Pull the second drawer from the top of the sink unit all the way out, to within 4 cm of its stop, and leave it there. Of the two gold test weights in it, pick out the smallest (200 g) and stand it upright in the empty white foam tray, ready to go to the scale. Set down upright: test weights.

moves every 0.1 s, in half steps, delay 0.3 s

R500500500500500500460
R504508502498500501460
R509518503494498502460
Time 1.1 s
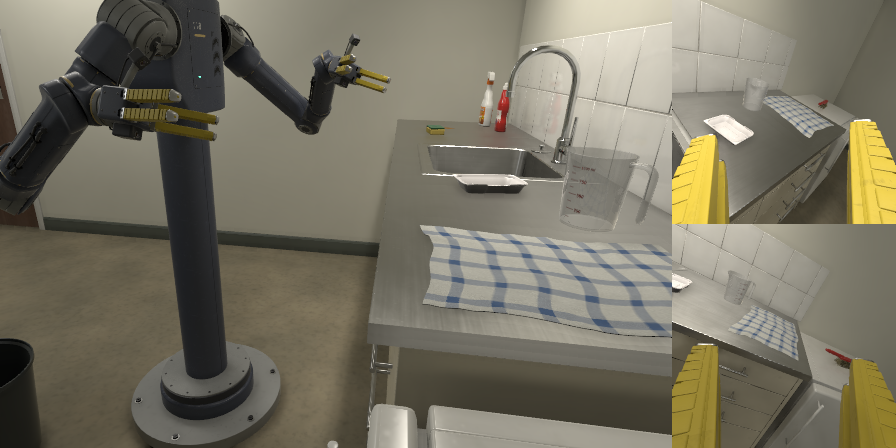C520 R444524436598507479483465408110e323569483 L525509574552507415423460450110e476555693

R521538505489496505500
R530558509481496508460
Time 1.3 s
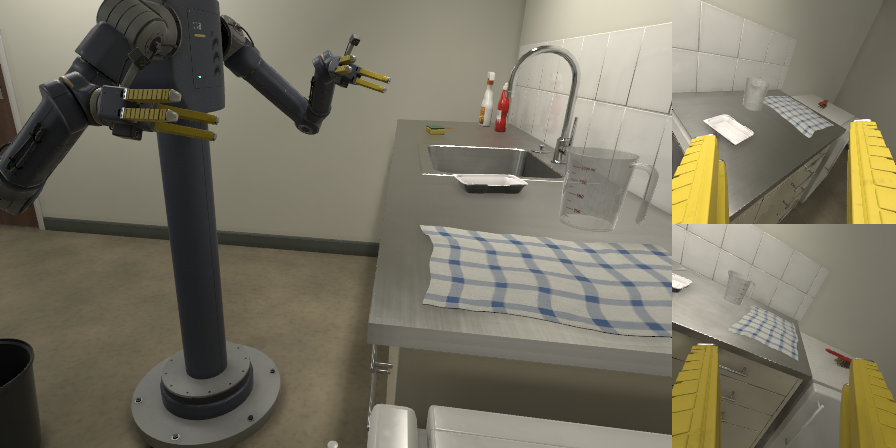C520 R444525436598507479483464408110e323569483 L525509574552507415423460450110e476555693

R541576513475494510460
R546588514474492511461
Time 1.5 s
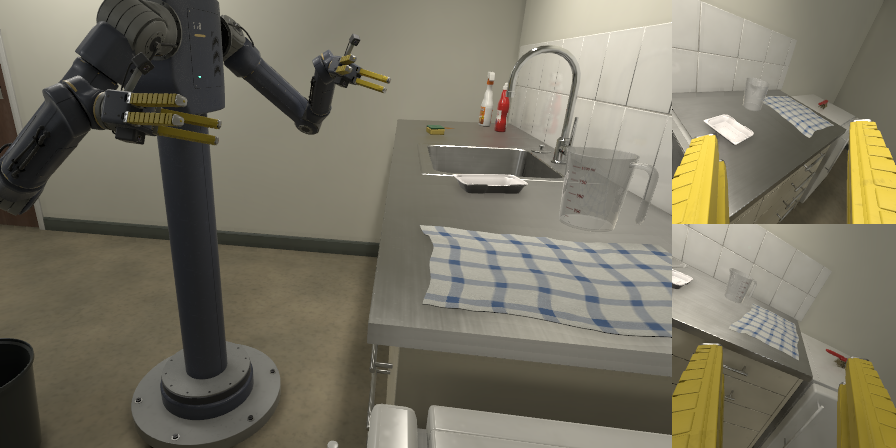C520 R446529436598508480485461409094e324569483 L525509574552507415423460450110e476555693

R549594515473492514500
R547594516471494515500
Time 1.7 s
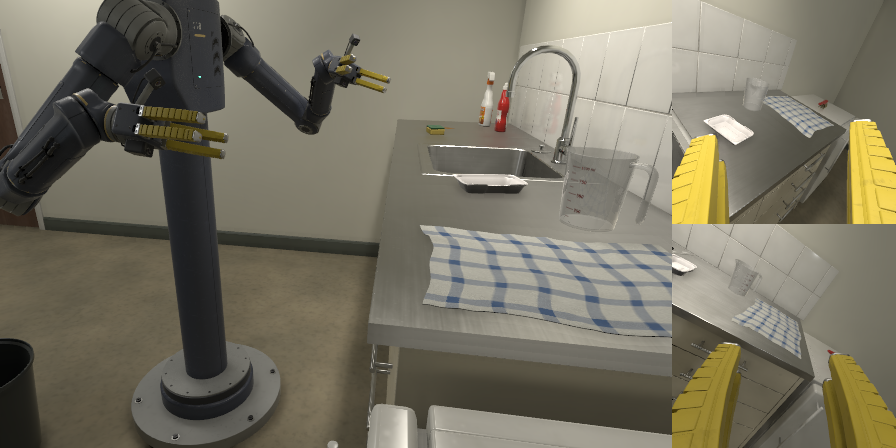C520 R450536438598509481488452413068e324570485 L525509574552507415423460449110e476555692

R548594518470492513500
R550594517472492512500
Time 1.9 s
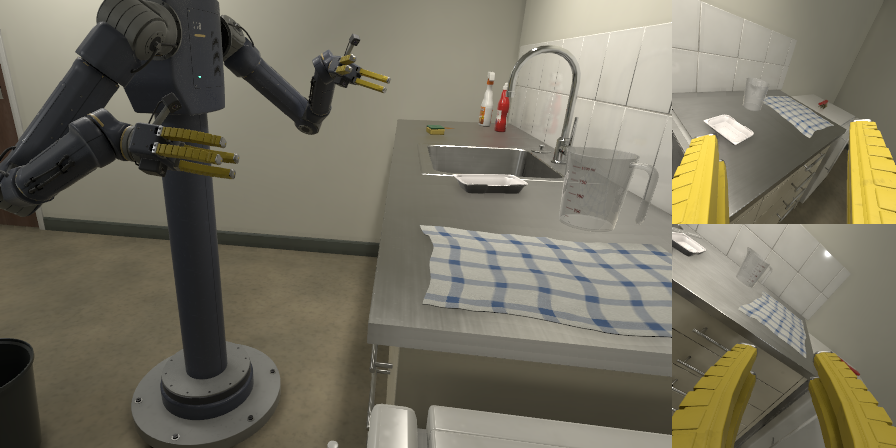C520 R456547439598512483493443418043e325571485 L525509574552507415423460449110e476555692

R549594515473492514500
R549594515471492515500
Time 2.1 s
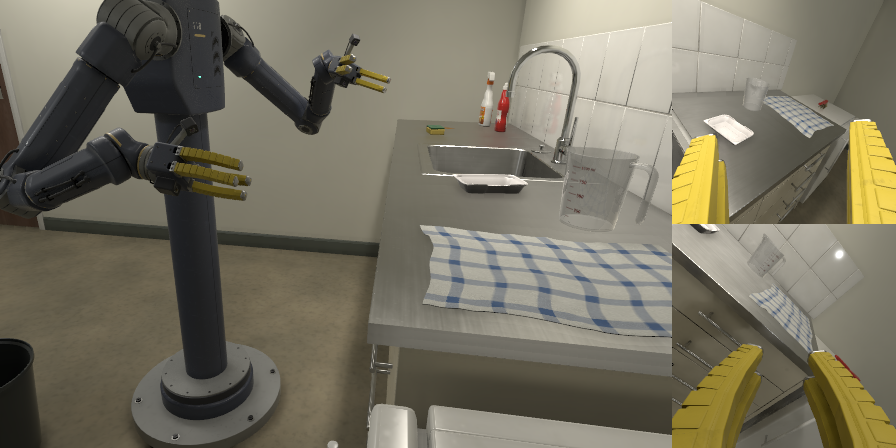C520 R461557441598514484497434425043e327572484 L525509574552507415423460449110e476555692

R549594515470492513500
R549596515470492513500
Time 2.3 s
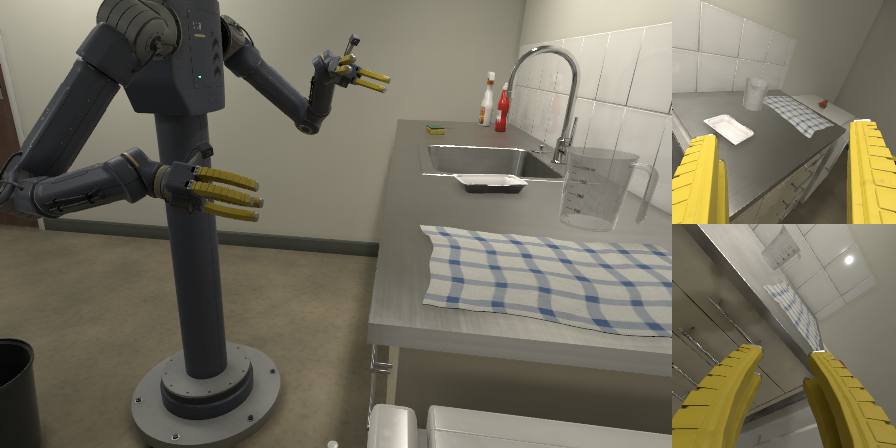C520 R466567443597517485502426433043e330573483 L525509574552507415423460449110e476555692

R551594514473492514500
R551594514473492514500
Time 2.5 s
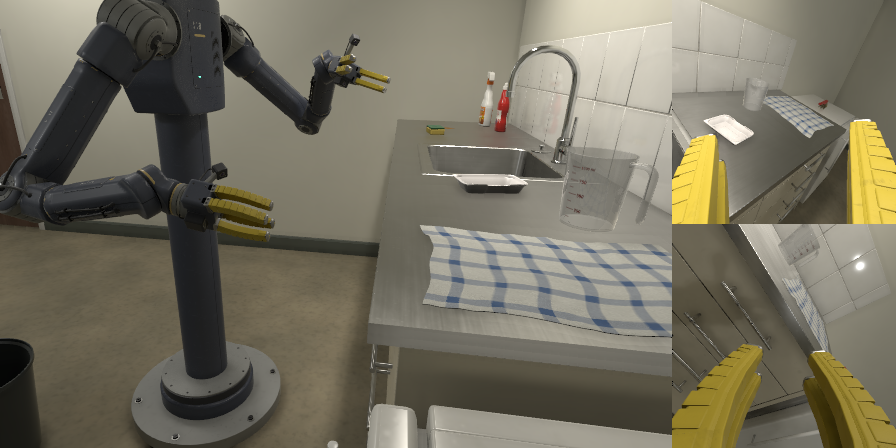C520 R472577444597519486508419442043e333574481 L525509574552507415423460449110e476555692

R552592513471494515500
R552592513471494515500
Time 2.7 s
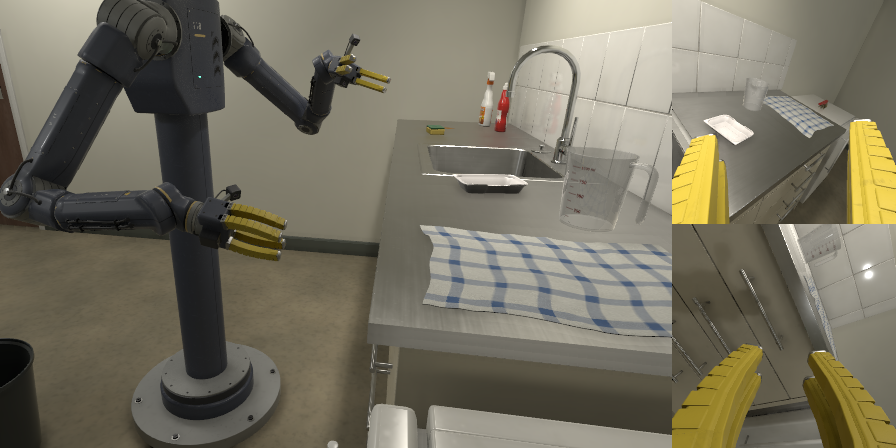C520 R477587446597522487513414451043e338576480 L525509574552507415423460449110e476555692

R556592510470492513500
R556592508470492513500
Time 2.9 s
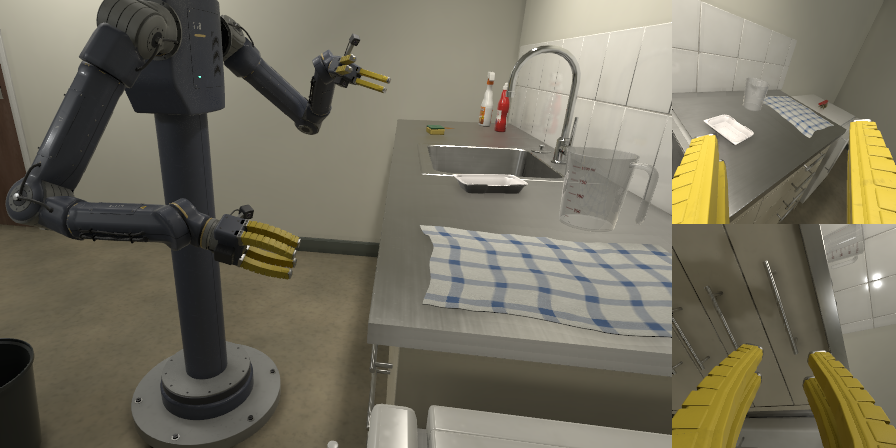C520 R483597447596525487518410461043e343579480 L525509574552507415423460449110e476555692

R555588506473494514500
R557586505473494514500e571522507
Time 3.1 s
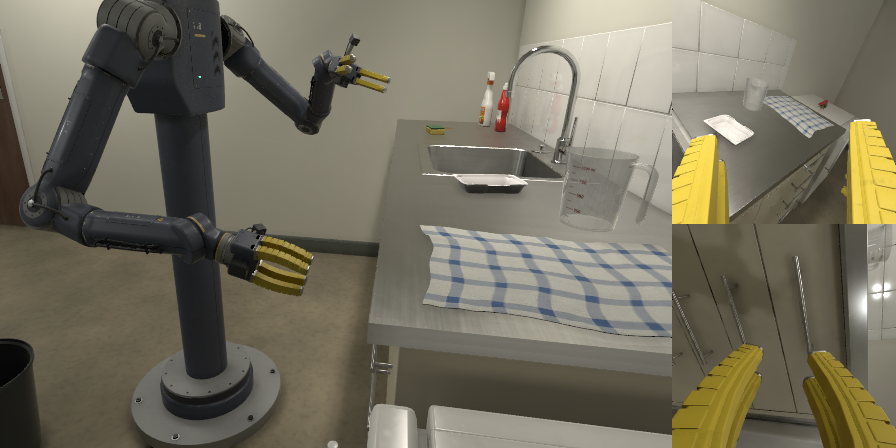C520 R489607449595528486523407472043e350581479 L525509574552507415423460449110e476555692

R553576500479494512500e568518504
R547562497488496508500
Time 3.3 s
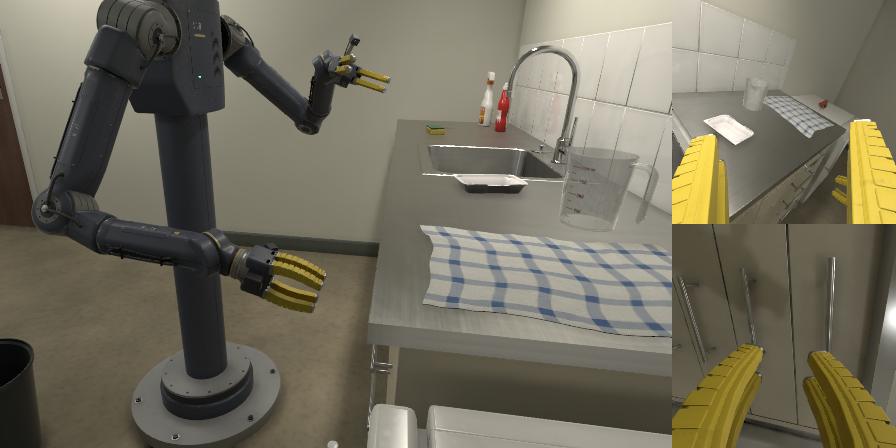C520 R495617449594531485528406483043e357583479 L525509574552507415423460449110e476555692

R535546498495498503500
R524530496
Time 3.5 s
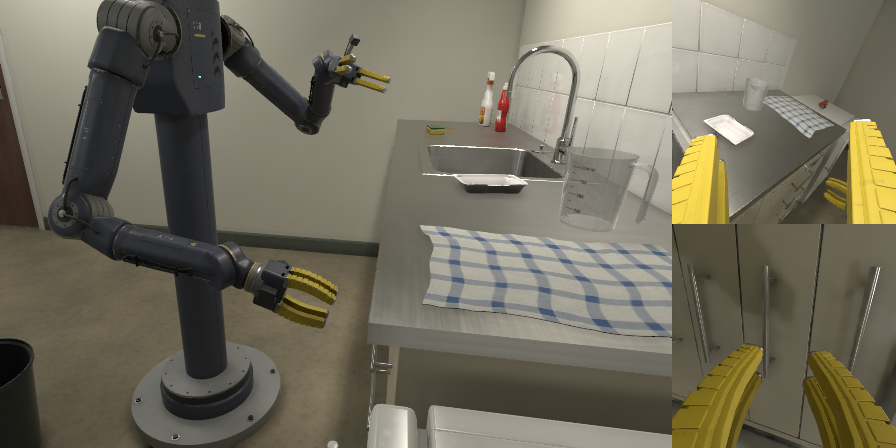C520 R501626449593533485532406492043e365585479 L525509574552507415423460449110e476555692

R512516497
hold
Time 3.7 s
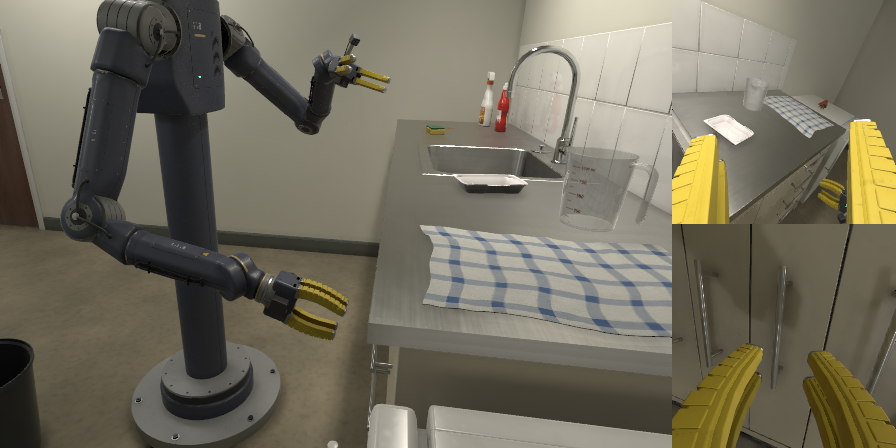C520 R505631449593534485533406495043e370585478 L525509574552507415423460449110e476555692

hold
R503500501500500500495
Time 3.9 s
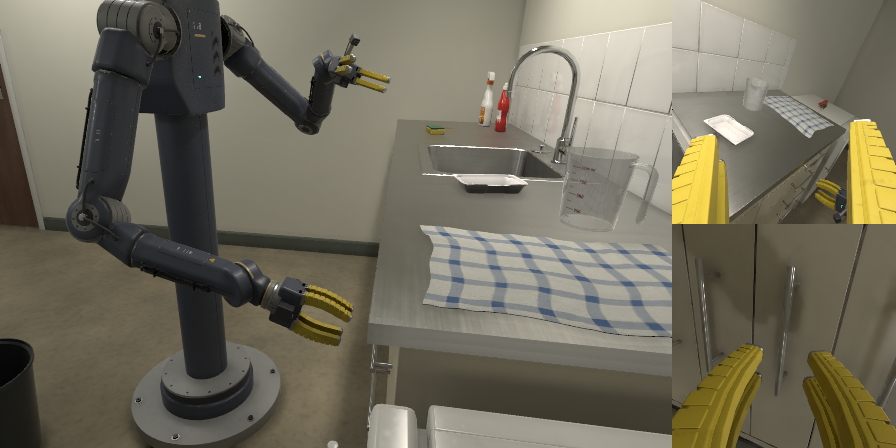C520 R507633449593534485533406495043e372585477 L525509574552507415423460449110e476555692

R515504497
R532510493
R550518488
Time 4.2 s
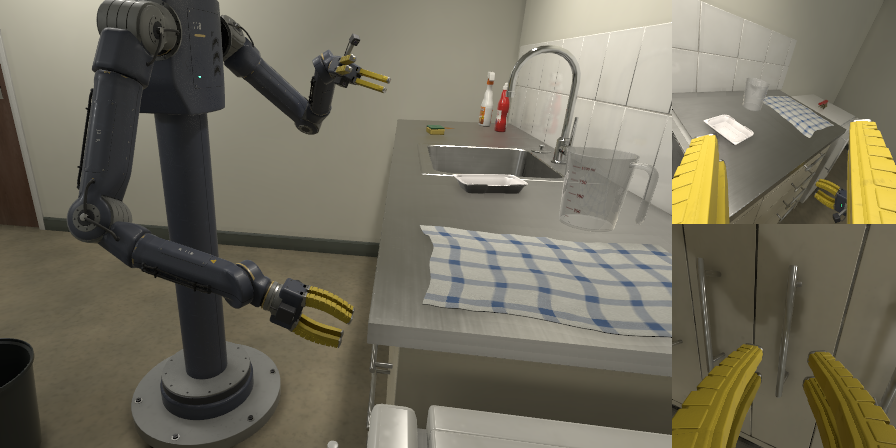C520 R507633449593534485533406494043e373585477 L525509574552507415423460450110e476555693

R565522485
R563522486
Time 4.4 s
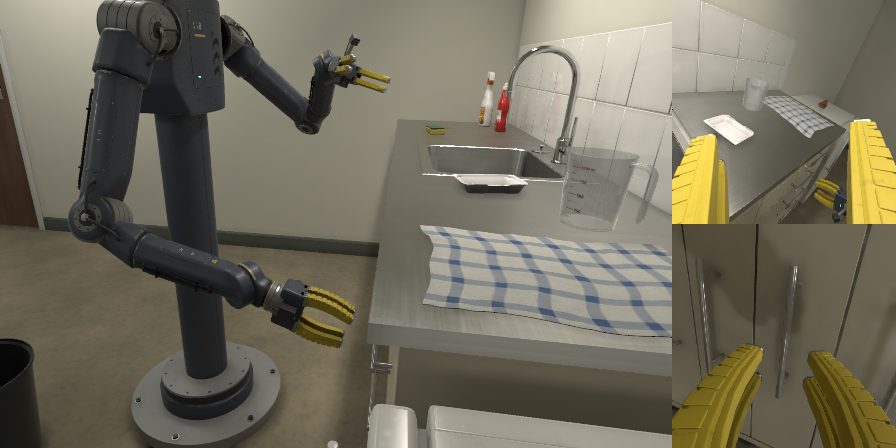C520 R509633449593534485533406495041e376585475 L525509574552507415423460449110e476555693

R551518489499502503460
R533514492
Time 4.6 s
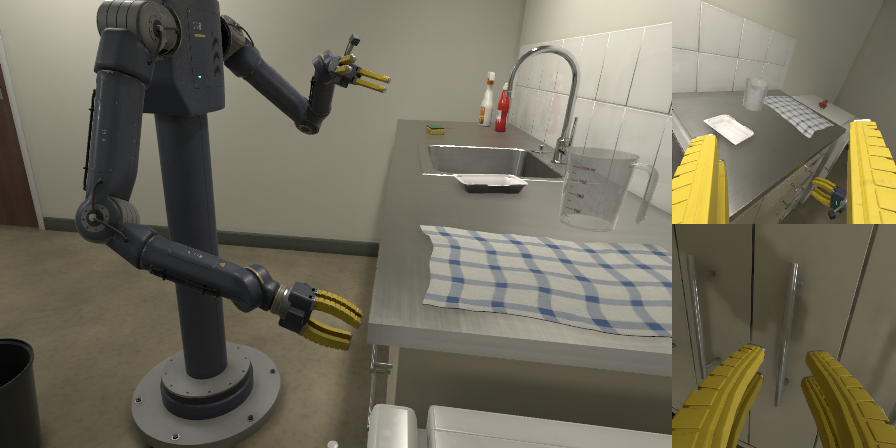C520 R515636447593533485533406495040e384584473 L525509574552507415423460449110e476555692

R521508495
R509504496
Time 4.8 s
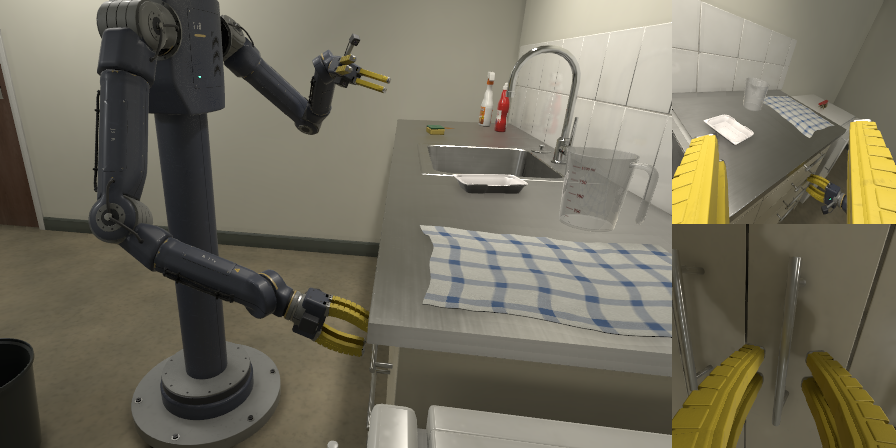C520 R522638446593533485533406495038e391583472 L525509574552507415423460449110e476555692

hold
hold
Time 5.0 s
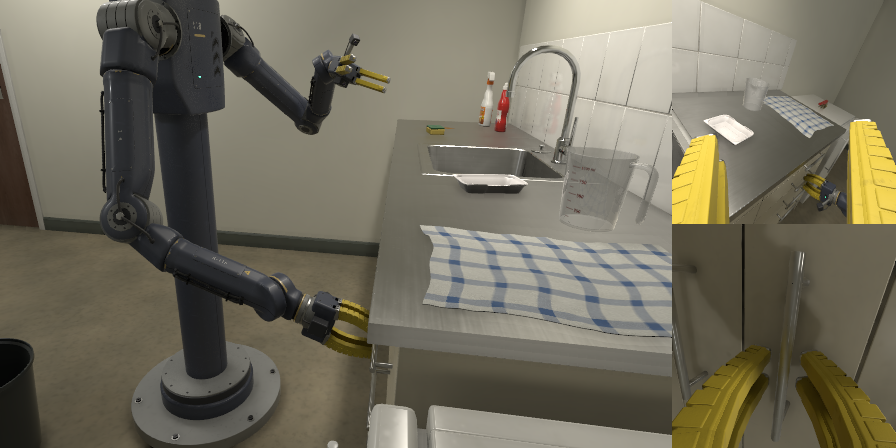C520 R525639445593534484534406495015e394583471 L525509574552507415423460449110e476555692

hold
R489500502
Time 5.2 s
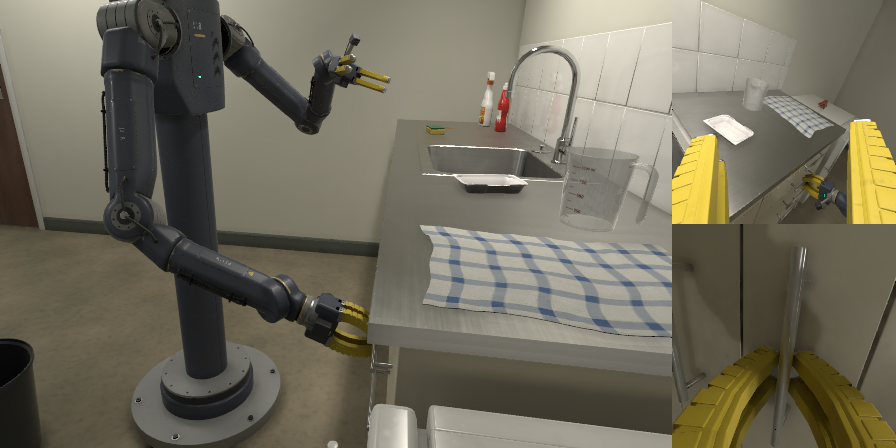C520 R525639445593534484534406495009e394582471 L525509574552507415423460450110e476555693

R476500504
R451502509
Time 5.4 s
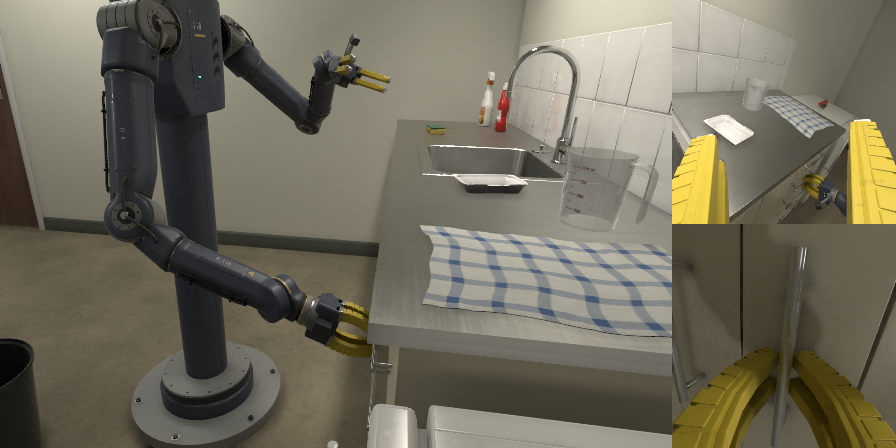C520 R525639445593534484534406495009e394583471 L525509574552507415423460450110e476555693

R425502515
R398504521
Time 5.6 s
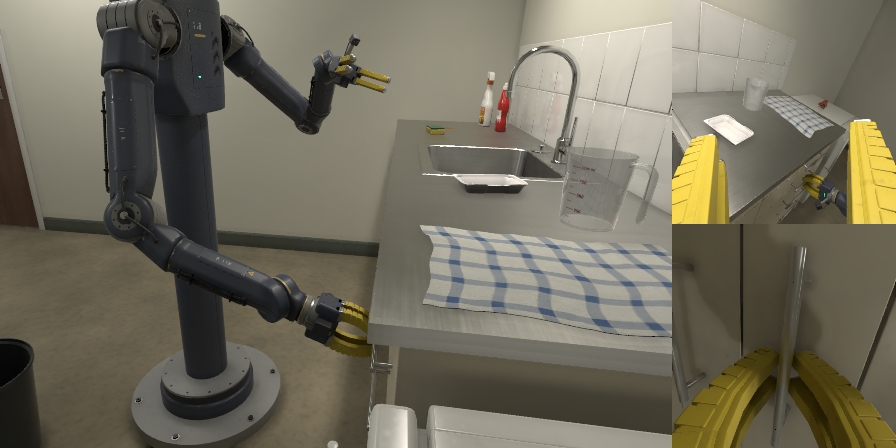C520 R525639445593534484534406495009e393583472 L525509574552507415423460449110e476555693

R387504522
R384504521
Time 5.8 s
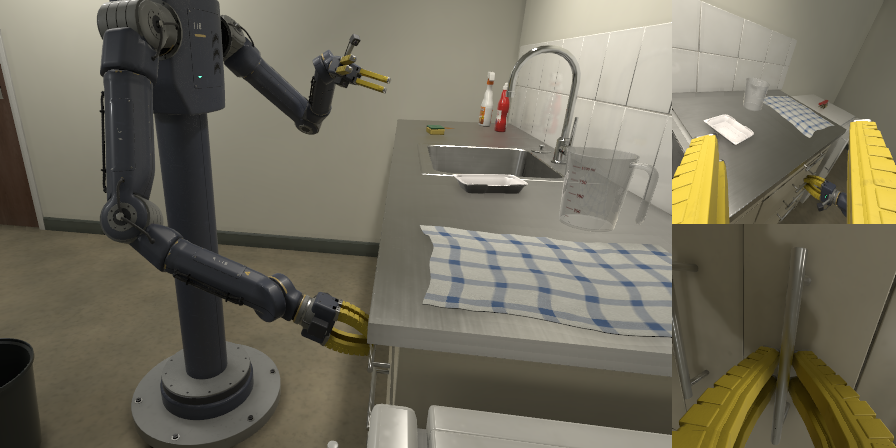C520 R520639446593534484534406495009e386584473 L525509574552507415423460449110e476555693

R384502521
R384502521
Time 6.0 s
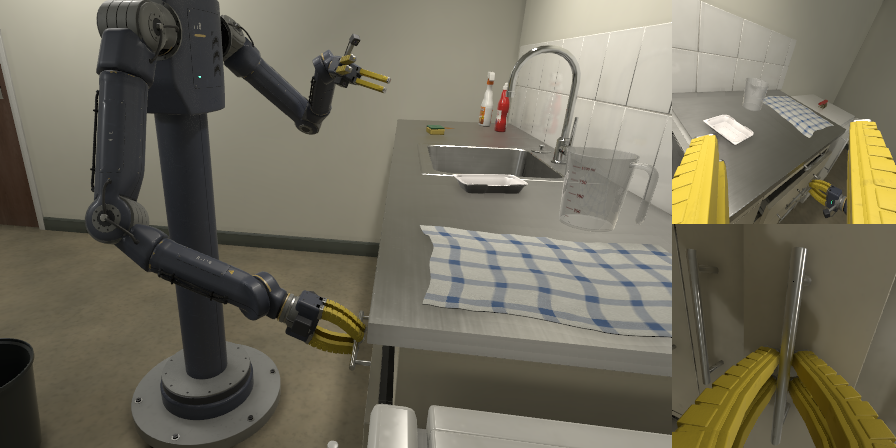C520 R509639447593534484534406495009e374585475 L525509574552507415423460450110e476555693

R385502523
R385502523
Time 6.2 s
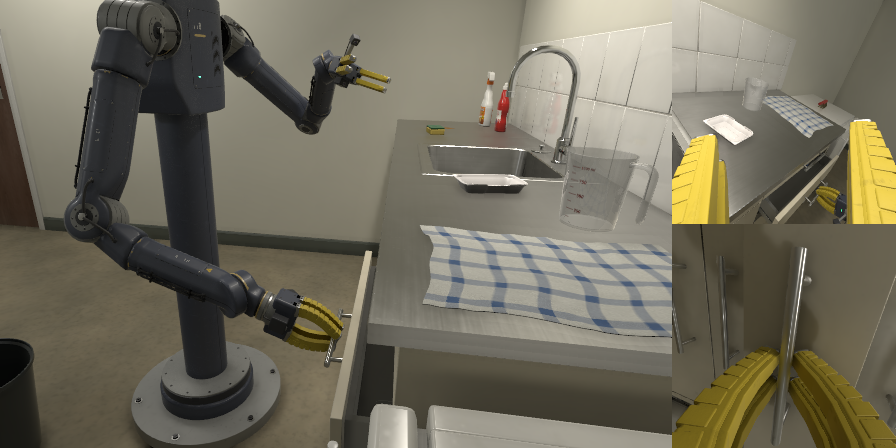C520 R497639449593534484534406494009e363583477 L525509574552507415423460450110e476555693

R385502523
R383502524
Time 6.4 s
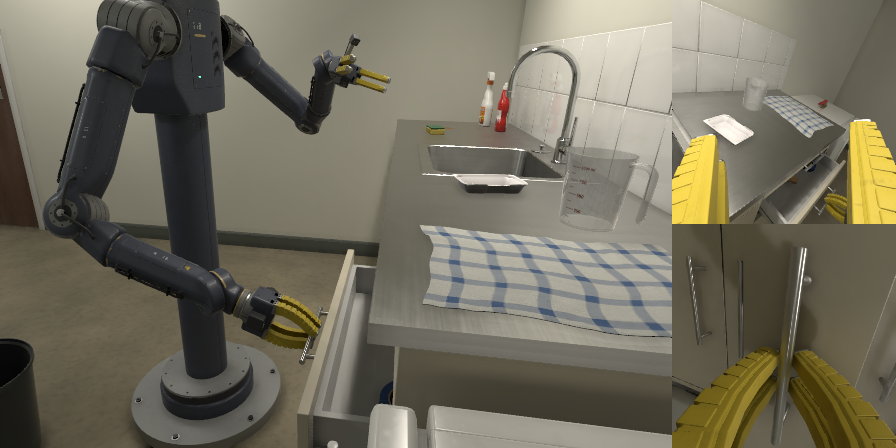C520 R485639451593534484534406494009e352581478 L525509574552507415423460450110e476555693

R383502524
R383504524
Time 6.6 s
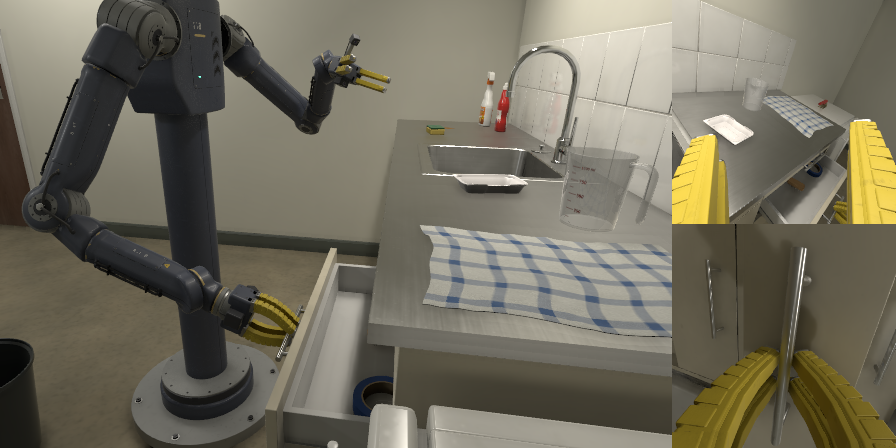C520 R473639453593534484534406494009e342577478 L525509574552507415423460450110e476555693

R383502524
R384502526
